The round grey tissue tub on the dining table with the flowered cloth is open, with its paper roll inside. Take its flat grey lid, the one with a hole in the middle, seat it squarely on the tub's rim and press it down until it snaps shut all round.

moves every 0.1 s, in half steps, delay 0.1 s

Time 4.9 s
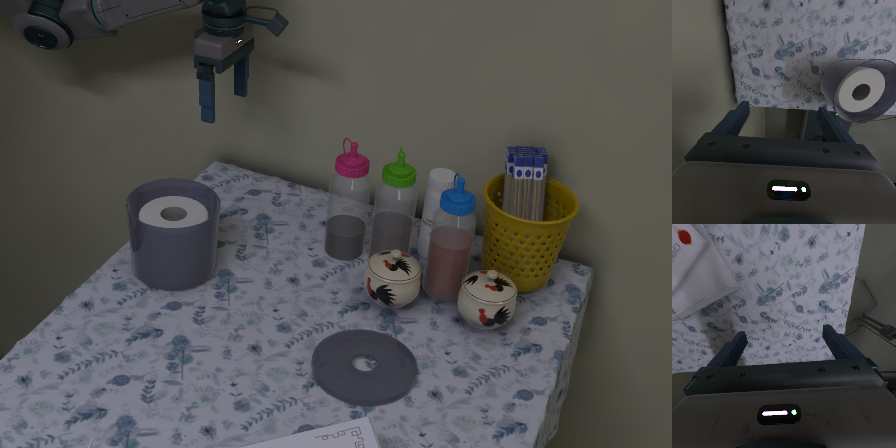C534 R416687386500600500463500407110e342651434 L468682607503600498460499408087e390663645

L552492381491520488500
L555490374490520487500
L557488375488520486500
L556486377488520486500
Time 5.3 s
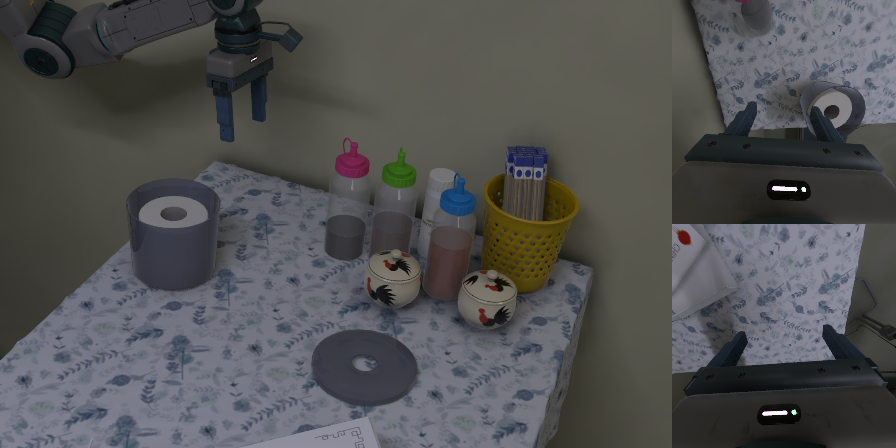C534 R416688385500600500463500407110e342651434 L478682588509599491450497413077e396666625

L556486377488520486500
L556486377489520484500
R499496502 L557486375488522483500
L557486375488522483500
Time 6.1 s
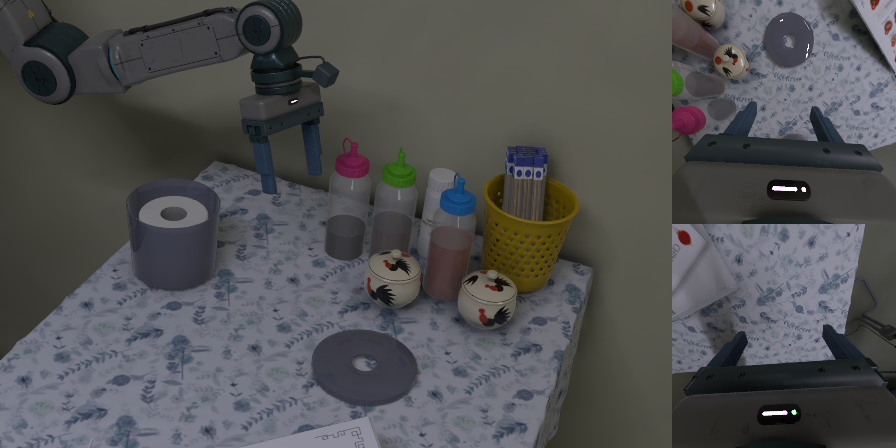C534 R416687385500600500463500407110e342651434 L498678545521594474430496429077e406659591

L554494375489520484500
L556498377489520484500
L550502387488518486500
L543508407490516487500
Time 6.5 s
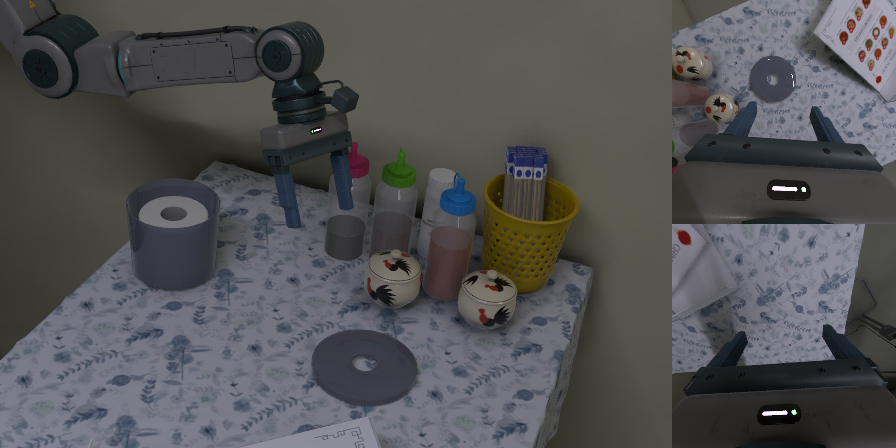C534 R416687385500600500463500407110e342651434 L509678524526590466422499438077e412650577

L527508438492510491500
L514504468
L503500492497502498500
hold
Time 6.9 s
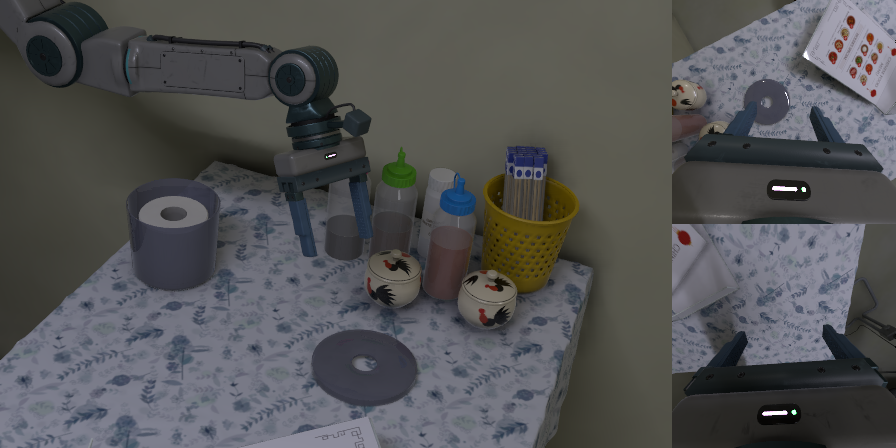C534 R416688385500600500463500407110e342651434 L513679513527588461418500443077e415642571

hold
hold
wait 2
L499496504
L498496506
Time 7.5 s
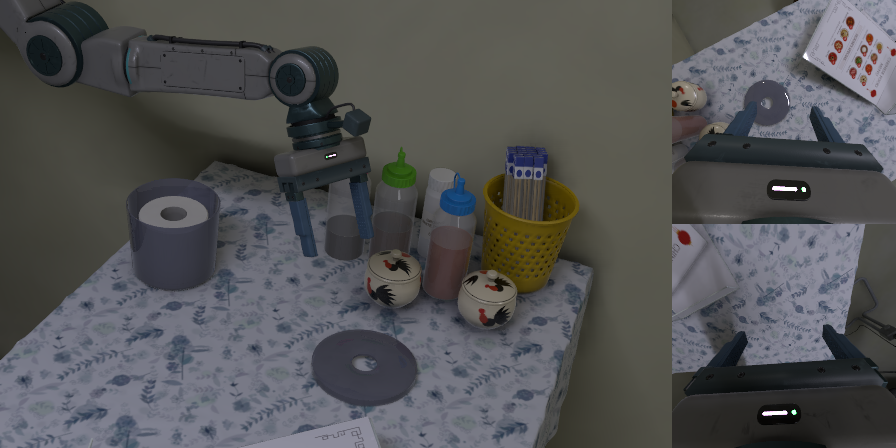C534 R416687385500600500463500407110e342651434 L513679513528588460418500443077e415642571

hold
hold
L498496503
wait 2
R498498503
R498504503e504504501 L499504502e504500498
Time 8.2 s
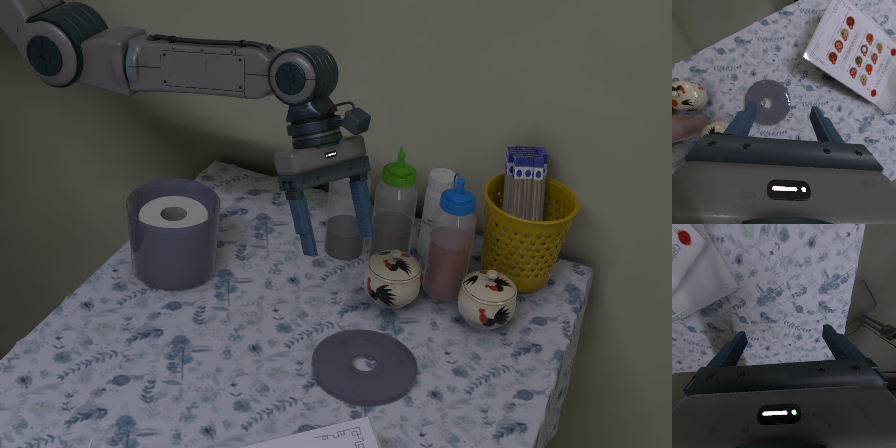C534 R416687385500600500463500407110e342651434 L513679513528588460418500443077e415642571

R498516503e504516501 L499516502e504514498
R499532502e506532499 L499532502e504530498
R499548502e506544502 L499548502e504542498
R499560502e506550502 L499560502e503548500
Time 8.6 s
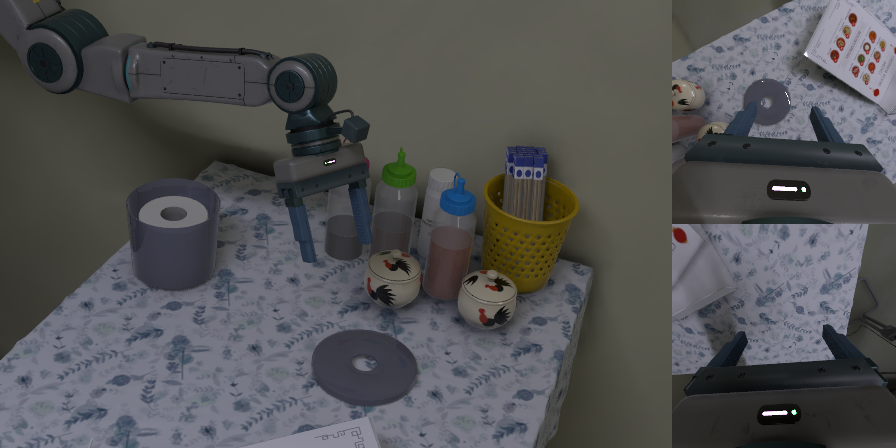C534 R416691385500600500463500407110e342654434 L513683513528588460418500443077e415645571

R499560502e505552504 L499562502e503548500
R499556502e506552502 L498556503e503548500
R499550502e506550502 L498550503e504548498
R498548503e506550502 L498550503e504548498
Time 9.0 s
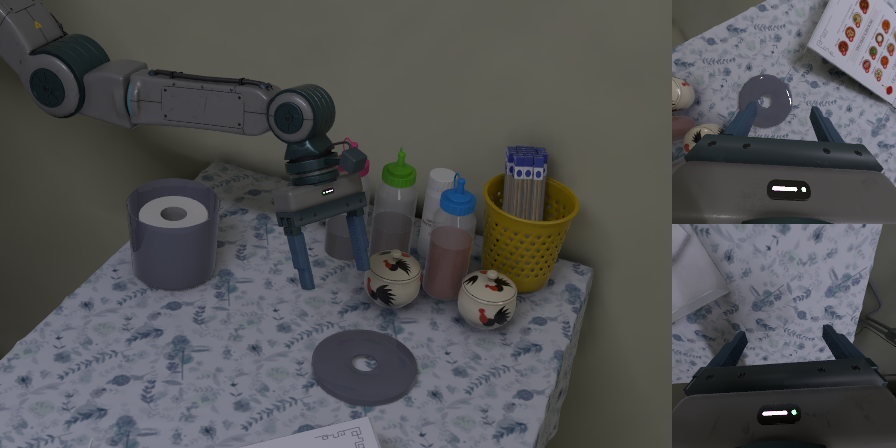C534 R416702385500600500463500407110e341663434 L514693513528588460418500443077e415654571

R498548503e504550501 L498550503e504548498
R499548502e504550501 L498550503e504546498
R499548502e507548500 L498548503e504546498
R499548502e507548500 L499548502e504546498
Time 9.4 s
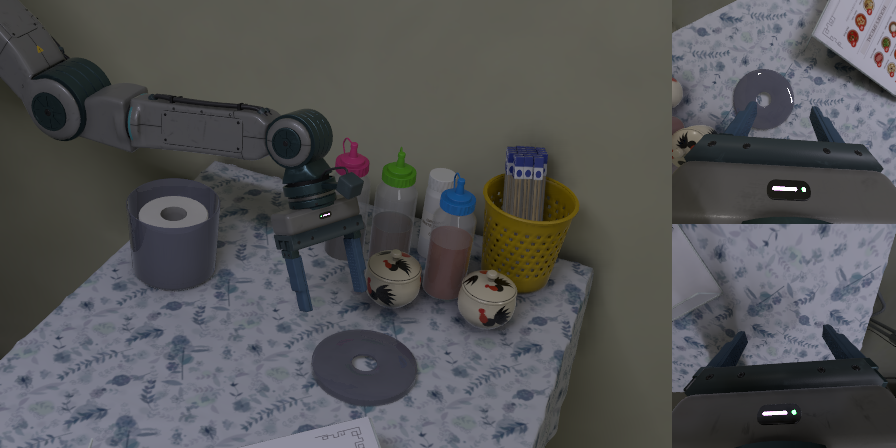C534 R416711385500600500463500407110e341672435 L513703513528588460418500443077e415663571

R499550502e506550502 L499550502e504546498
R500550503e506550502 L499550502e504548498
R500548503e504550501 L498550503e504548498
R500540503e506548499 L498542503e504546498
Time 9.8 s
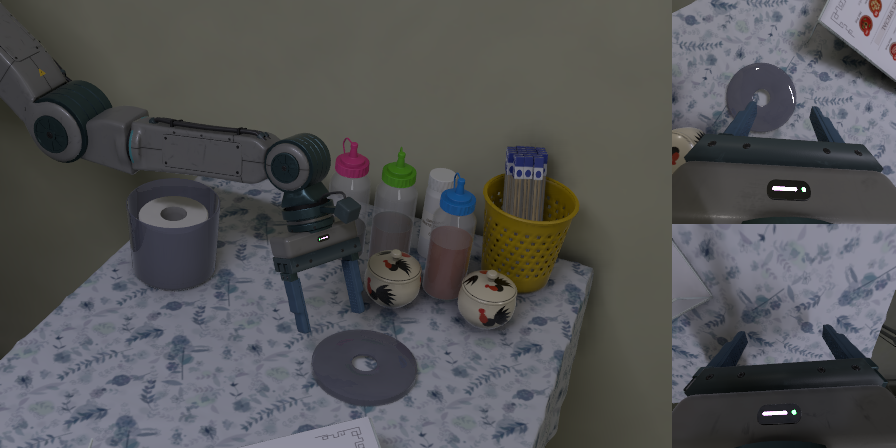C534 R416720385500600500463500407110e342681434 L513712513528588460418500443077e415672571

R498528503e506542499 L498530503e504540498
R498514503 L499514502
hold
hold
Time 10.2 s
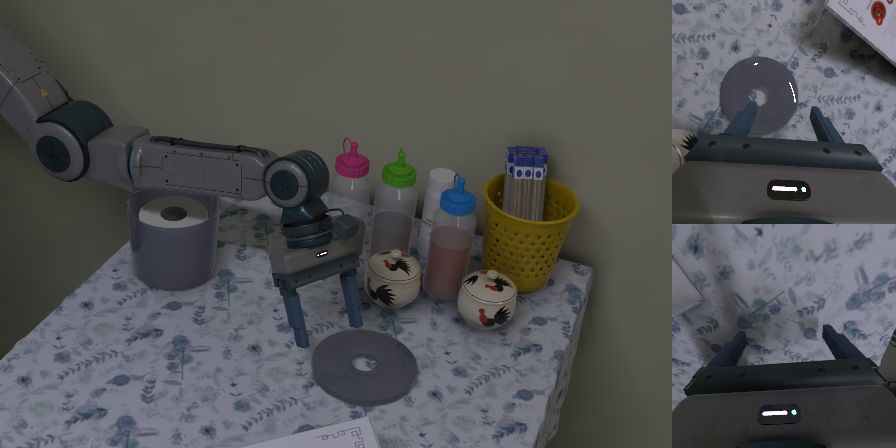C534 R416725385500600500463500407110e342689434 L513717513528588460418500443077e415680571

hold
hold
R499498502
hold
L501512498
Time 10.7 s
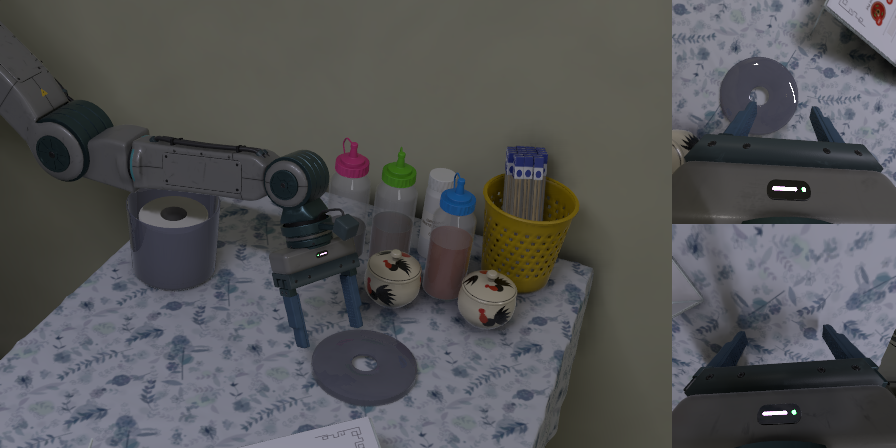C534 R416725385500600500463500407110e342689434 L513717513528588460418500443077e415680571

L508536489
L513552482
L514556481
L513548482
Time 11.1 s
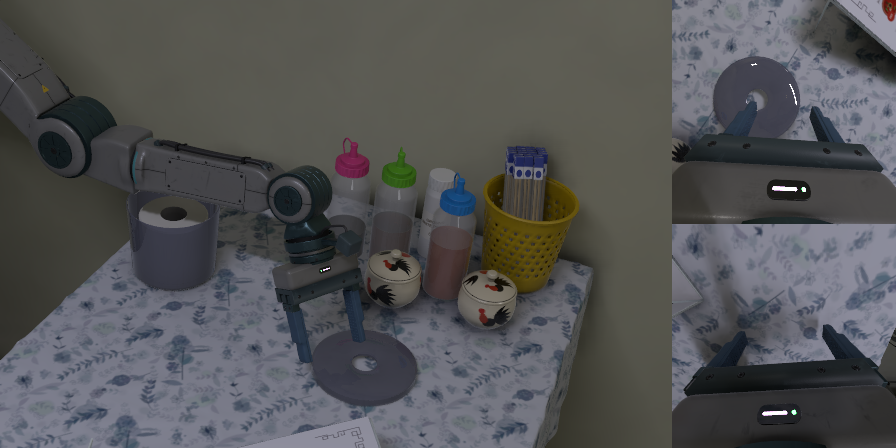C534 R416725385500600500463500407110e342689434 L515723511527588460418500443077e417678570

L509540484
L507528488
hold
hold
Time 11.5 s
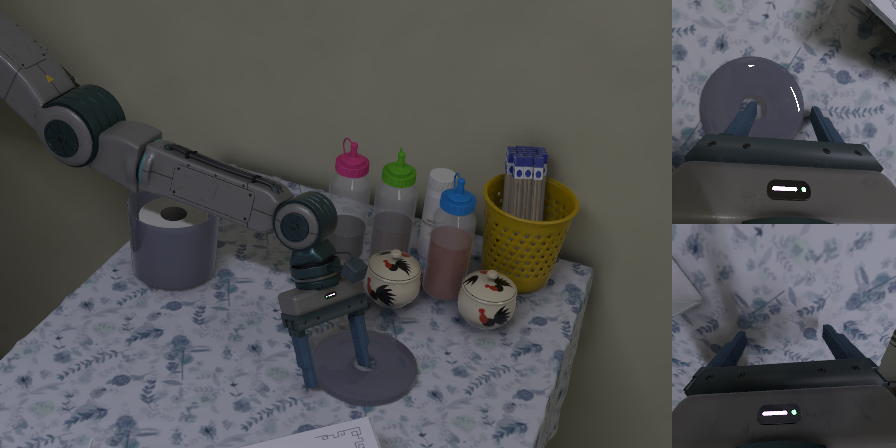C534 R416725385500600500463500407110e342689434 L517730508527588460418500443077e420672568

hold
L498496503500500500468
hold
hold
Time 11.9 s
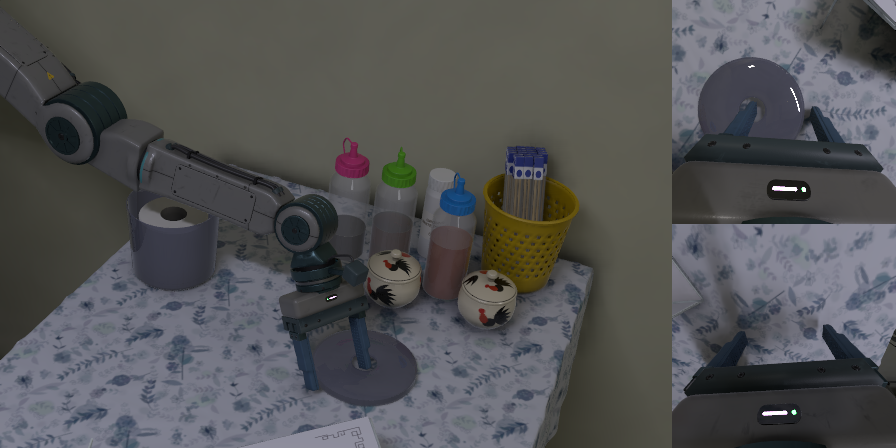C534 R416725385500600500463500407110e342689434 L518731508527588460418500443077e420670568

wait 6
L496496502
hold
hold
L490466507500504500500
L485436514499508502500
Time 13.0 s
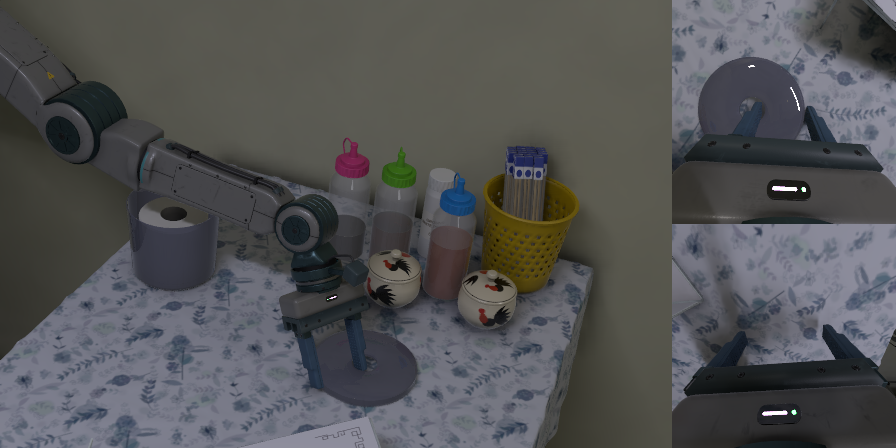C534 R416725385500600500463500407110e342689434 L518731508527588460418500443062e421670568

L471410531498512503500
L457398547496514505500
L442402566498516506500
L434408578498518506500
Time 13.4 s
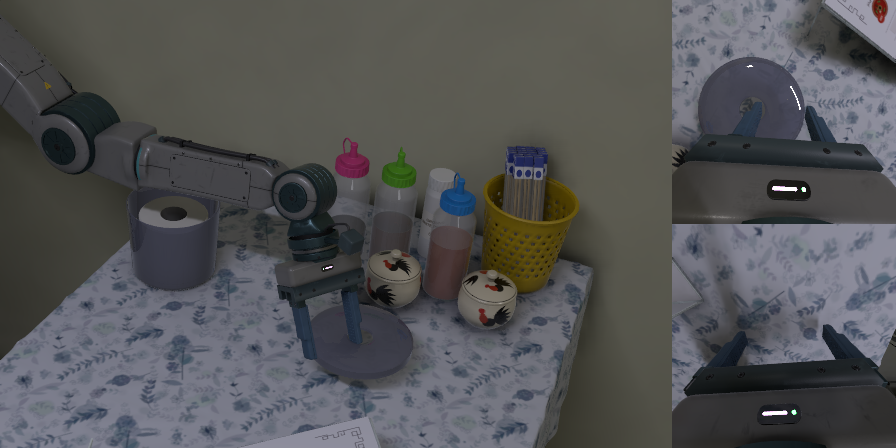C534 R416725385500600500463500407110e342689434 L514718511524588458415498447062e417677571

L426422584498518506500
L421432591498518506500
L418442596498518506500
L415448599497520508500
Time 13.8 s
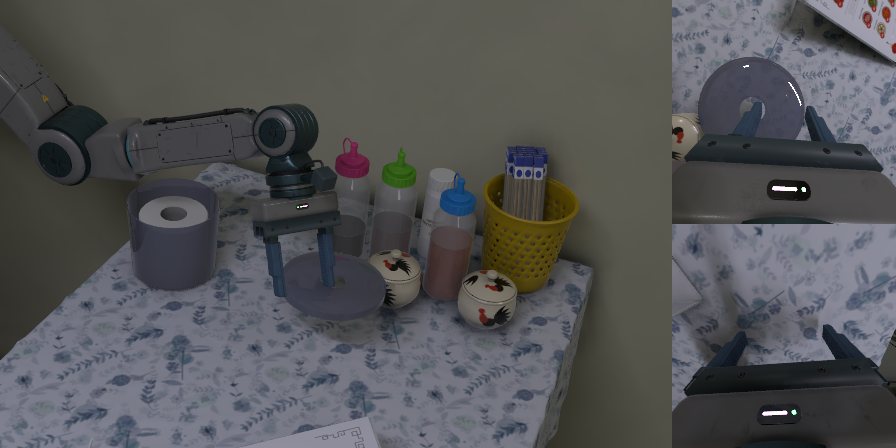C534 R416725385500600500463500407110e342689434 L502704525518588455410496456062e413687580

L414456600497520508500
L413462602497520508500
L411470604498518506500
L413476602500518507500
